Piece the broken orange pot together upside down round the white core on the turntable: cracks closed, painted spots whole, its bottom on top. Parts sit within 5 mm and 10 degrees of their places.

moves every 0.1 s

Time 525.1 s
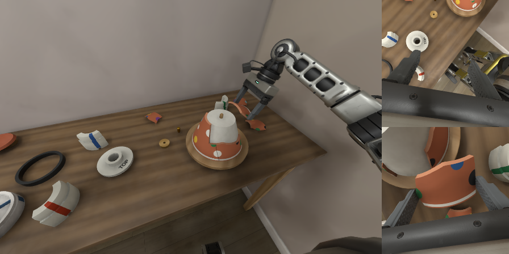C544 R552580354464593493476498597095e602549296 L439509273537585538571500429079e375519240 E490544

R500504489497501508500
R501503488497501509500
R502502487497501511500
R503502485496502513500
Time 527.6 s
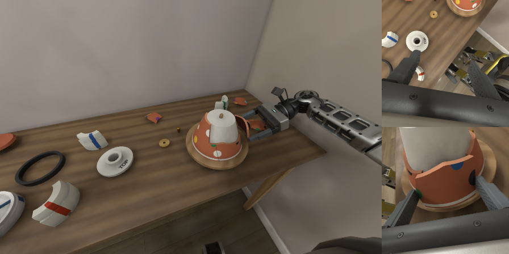C544 R549588335413546485485504599095e615560274 L439509273537585538571500429079e375519240 E490544

R487510498
R491508499
R495506499
R497504499
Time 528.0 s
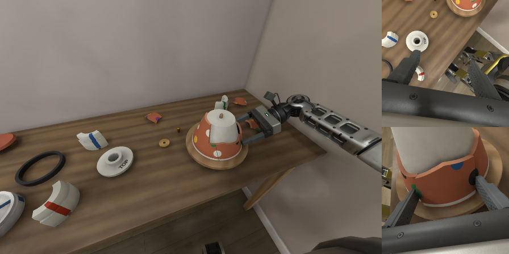C544 R544591335413546485485504599095e614562275 L439509273537585538571500429079e375519240 E490544

R499502500
hold
hold
R500500500500500500510
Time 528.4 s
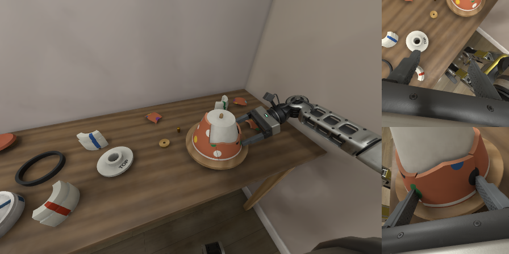C544 R544592335413546485485504599095e614563275 L439509273537585538571500429079e375519240 E490544

R500500500500500500508
hold
hold
R503498501
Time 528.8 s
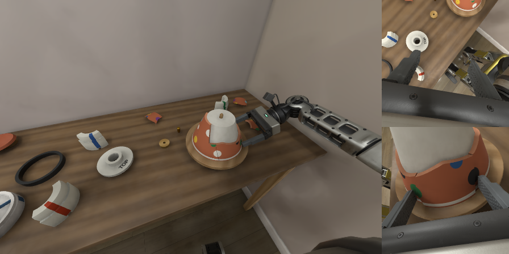C544 R544592335413546485485505599103e614563275 L439509273537585538571500429079e375519240 E490544

R509495502
R512495502501500503500
R509499501501499508500
R506503501501498510500
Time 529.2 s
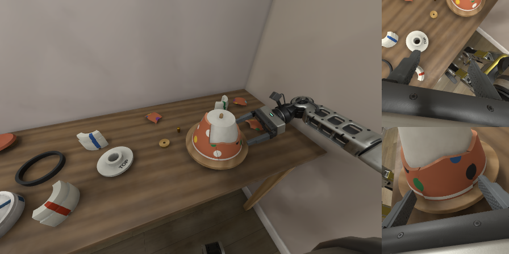C544 R548591335410540484484502599103e614563274 L439509273537585538571500429079e375519240 E490544

R505503502501498511500
R504503501500499509460
R501505500500499505460
R498504500500500501462
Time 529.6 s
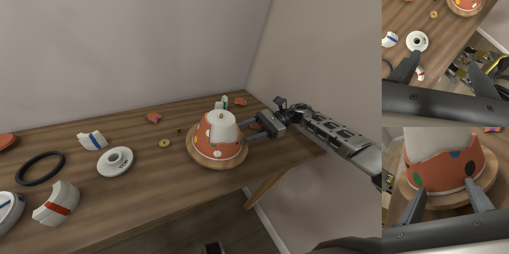C544 R549593336406530483482500598063e612566275 L439509273537585538571500429079e375519240 E490544

R495502499
R494501498
R495501499
R495501500
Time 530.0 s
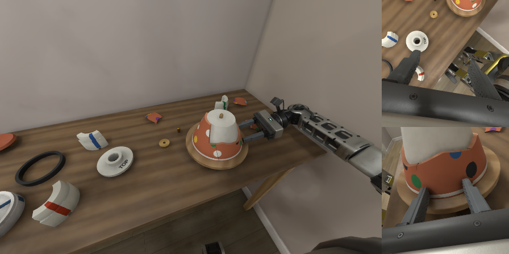C544 R547593335406530483482500598056e611567274 L439509273537585538571500429079e375519240 E490544

R496500500
hold
hold
R503500500
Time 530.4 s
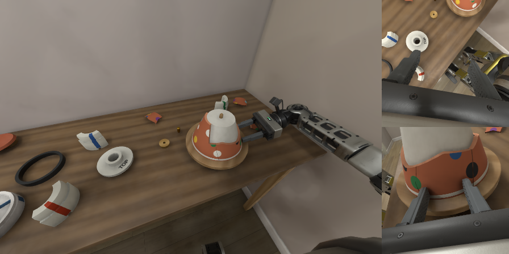C544 R547593335406531483482500598056e611567274 L439509273537585538571500429079e375519240 E490544

R510498502
R519493503
R525485505
R521484504
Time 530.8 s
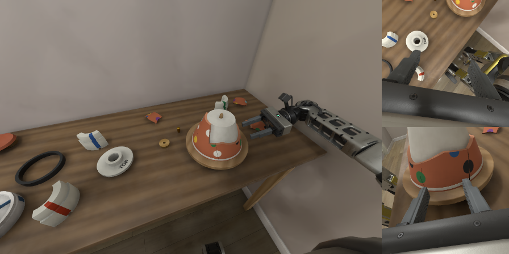C544 R555589337406530483483500598056e613565275 L439509273537585538571500429079e375519240 E490544

R510491502
hold
hold
hold
R503488502500499496500
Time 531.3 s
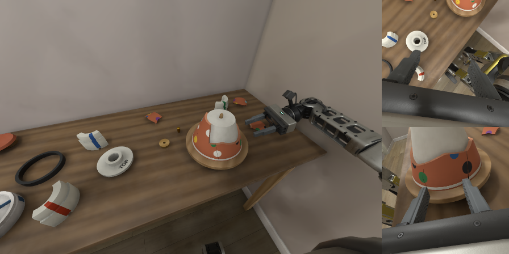C544 R556587337406531483482500598056e613563275 L439509273537585538571500429079e375519240 E490544

R506474505499498491500
R508464506498497487500
R506462507497496485500
R501463509496495485500
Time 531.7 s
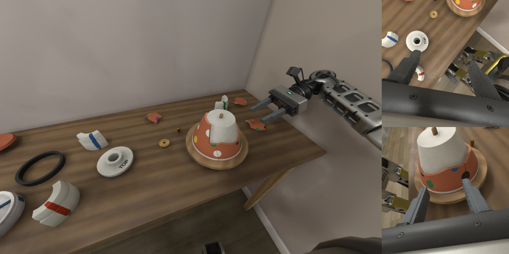C544 R559572340415548477478507597056e614556280 L439509273537585538571500429079e375519240 E490544

R493470510495494486500
R482492513493494493500
R474514515491495502500
R474529516491496509500
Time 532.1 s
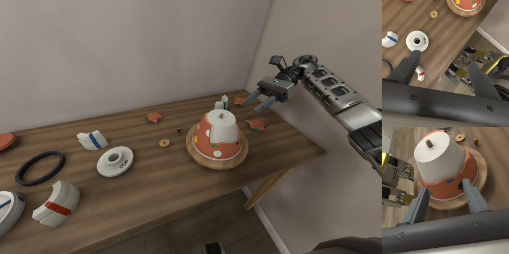C544 R551571346421549464470520593056e603554293 L439509273537585538571500429079e375519240 E490544

R479534516492497512500
R484531514494498512500
R489524511493500508500
R495513506482507497500
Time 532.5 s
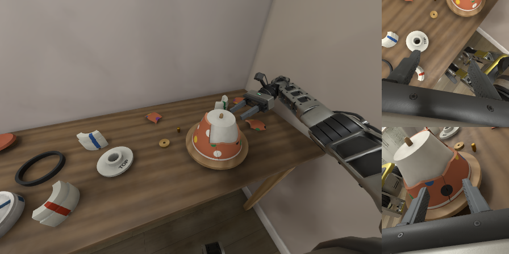C544 R545582351416534459465524591056e588558302 L439509273537585538571500429079e375519240 E490544

R499504502470512487500
R501500501464514482500
R500500501463515482500
R500500500463515482500
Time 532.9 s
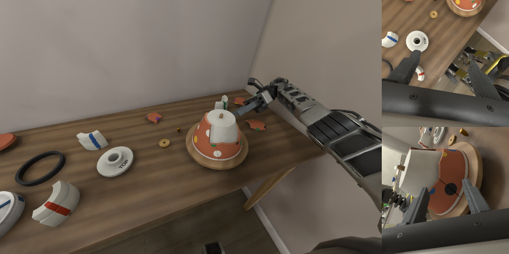C544 R545583352415532459497575566056e587557303 L439509273537585538571500429079e375519240 E490544

R501500499462515482500
R500500500462515481500
R499502500465513483500
R496507497478508489500
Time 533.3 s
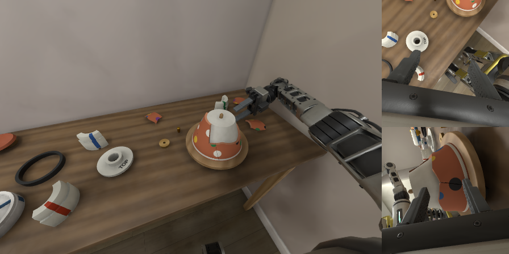C544 R545583351415533459526594522056e588557302 L439509273537585538571500429079e375519240 E490544

R494513494492503496500
R495514494
R498511497
R502506497
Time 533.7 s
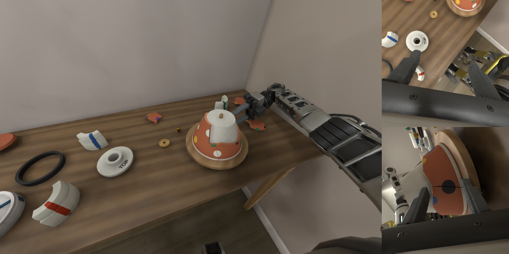C544 R543588349415532459529595515055e589560301 L439509273537585538571500429079e375519240 E490544

R505504494
R509504488
R512505483
R513505479
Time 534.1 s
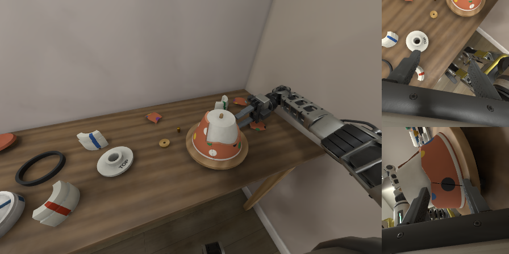C544 R546588344414532459528595515055e595561296 L439510273537585538571500429079e375519240 E490544

R513505476
R510505476
R508505479
R506505484
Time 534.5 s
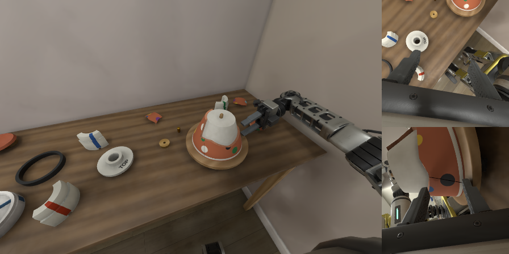C544 R550588335414532459528595515055e605562287 L439510273538585538571500429079e375519240 E490544

R505504490
R505499495
R508492499
R515481501
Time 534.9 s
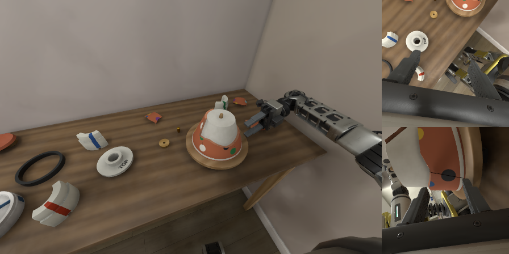C544 R552585333415532459529595514056e607561285 L439509273537585538571500429079e375519240 E490544

R519474502
R514482502
R505494501
hold
hold
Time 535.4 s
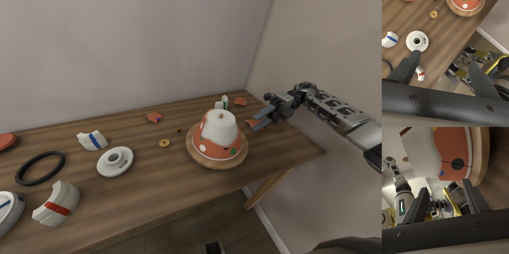C544 R557579334415533459529594515056e609558285 L439509273537585538571500429079e375519240 E490544

R502489505500501496500
R503479512501503492500
R499480522502506491500
R492491529502509493500
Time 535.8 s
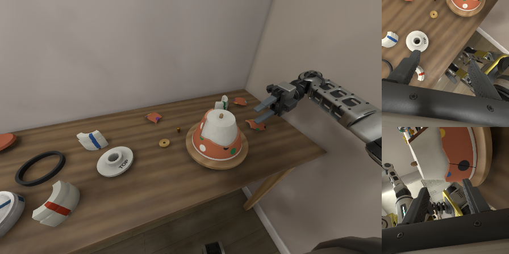C544 R557573339417541463539591514056e608554288 L439509273537585538571500429079e375519240 E490544

R483509528500510500500
R478523522499510507500
R479527514499508509500
R483523508500506508500
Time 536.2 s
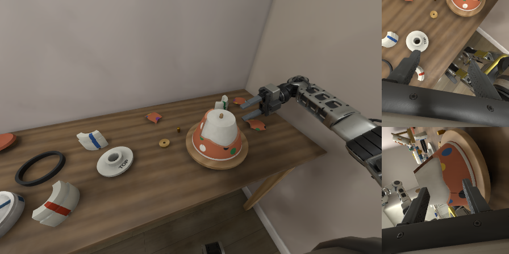C544 R549580349410536475535593508056e603559291 L439509273537585538571500429079e375519240 E490544

R487519501
R490517495
R494514495
R498511497
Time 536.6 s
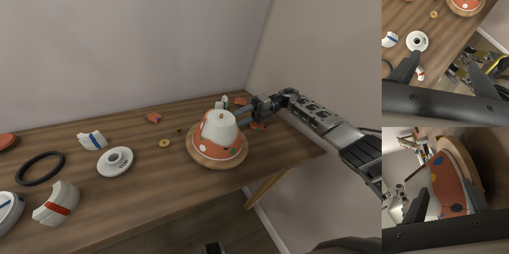C544 R545587348408533477532595508056e602563289 L439509273537585538571500429079e375519240 E490544

R501506496
R504504493
R507504487
R510504482
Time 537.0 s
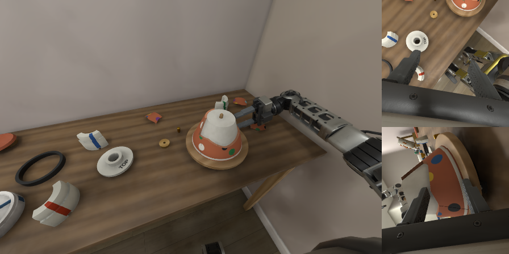C544 R546588346408532478531595508055e605563287 L439510273537585538571500429079e375519240 E490544

R511504477
R510504473499500499500
R508504471
R506504471
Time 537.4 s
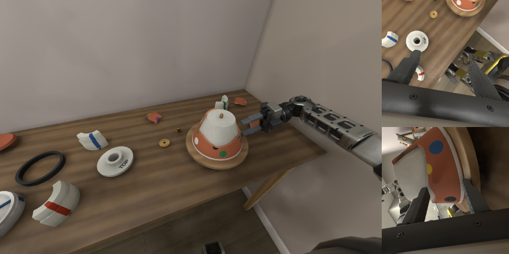C544 R549588335408532478531595508055e613561277 L439509273537585538571500429079e375519240 E490544

R503504474
R502504478
R501504484
R502503489
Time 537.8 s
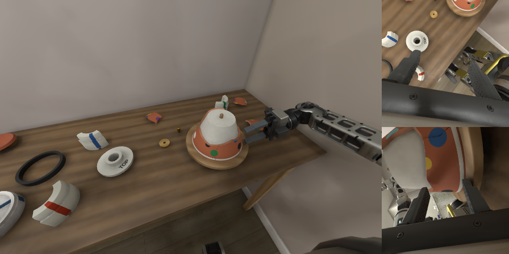C544 R549588327408531478530595508055e619558270 L439510273538585538571500429079e375519240 E490544

R504499493
R507492496
R514480497
R519474496
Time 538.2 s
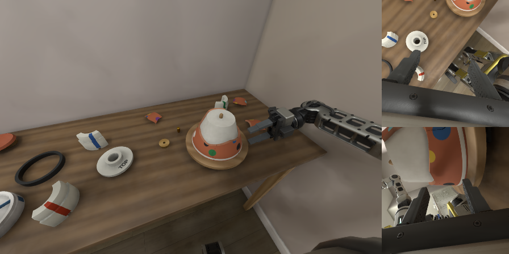C544 R551585325408532478531595507056e621554268 L439509273537585538571500429079e375519240 E490544

R514482497
R505494499
hold
hold
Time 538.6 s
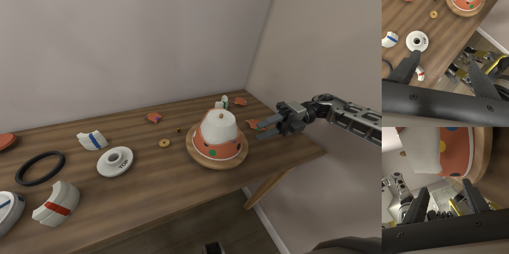C544 R556579324408533478532594507056e623551267 L439509273537585538571500429079e375519240 E490544

hold
Re501493503
R500500500e502487504
Re502486504
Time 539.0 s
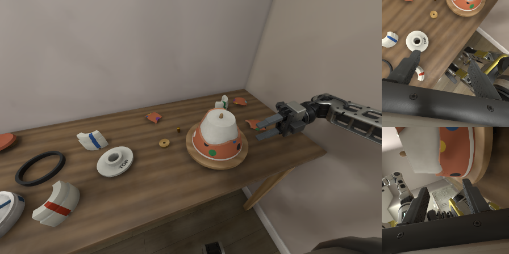C544 R556579324408533477532595507056e623548267 L439509273537585538571500429079e375519240 E490544

Re502486503
hold
Re501490502
hold
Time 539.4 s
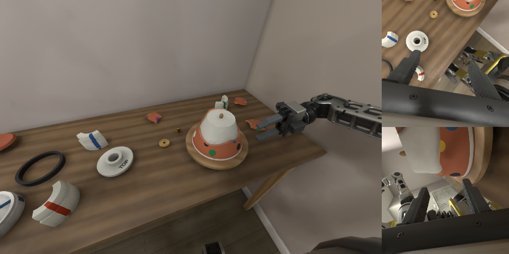C544 R556579324408533478532595507056e624543268 L439509273537585538571500429079e375519240 E490544

Re500491504
Re500491504
Re500491504
Re500492503
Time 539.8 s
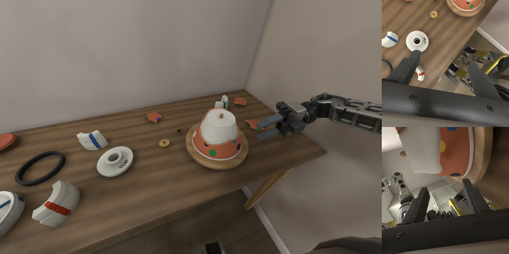C544 R556579324408533478532595507056e624539270 L439509273537585538571500429079e375519240 E490544

hold
Re500493503
Re500490503
hold
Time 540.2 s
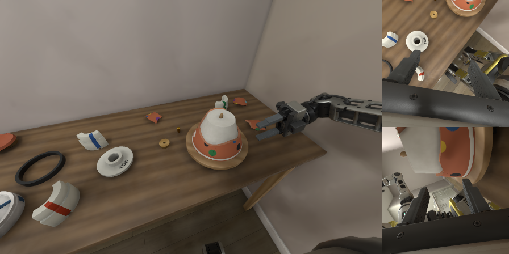C544 R556579324408533478532595507056e623536271 L439509273537585538571500429079e375519240 E490544

Re499492503 Le500500499
hold
Re498491504 Le500500500
Re499490505
